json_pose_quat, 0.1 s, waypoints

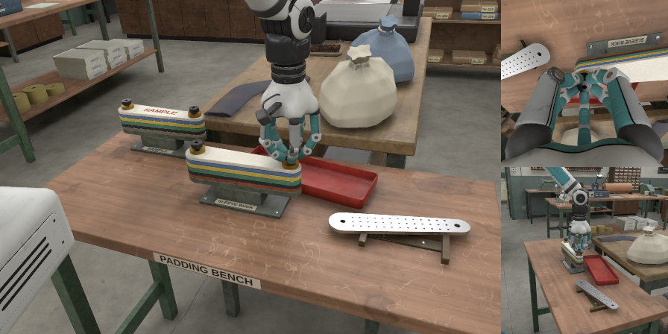R 547 -311 937, 0 0 -100, 96 27 0, 18, tips 0 -17 145, 17 -5 145, 10 13 145, -10 14 145, -16 -5 145. Base. Camera -136 -369 1333, 83 17 -53, 16 -99 -6
{"arm": {"position": [0.547, -0.311, 0.937], "rotation": [0.000, 0.604, 0.797, -0.001], "gripper": 0.018, "thumb": [0.000, -0.017, 0.145], "index": [0.017, -0.005, 0.145], "middle": [0.010, 0.013, 0.145], "ring": [-0.010, 0.014, 0.145], "little": [-0.016, -0.005, 0.145]}, "base": [0.000, 0.000, 0.000]}

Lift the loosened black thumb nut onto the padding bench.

{"arm": {"position": [0.546, -0.311, 0.939], "rotation": [0.000, 0.323, 0.946, -0.001], "gripper": 0.003, "thumb": [0.000, 0.000, 0.134], "index": [-0.007, 0.002, 0.128], "middle": [-0.005, -0.006, 0.129], "ring": [0.005, -0.006, 0.129], "little": [0.009, -0.001, 0.128]}, "base": [-0.001, 0.000, 0.000]}
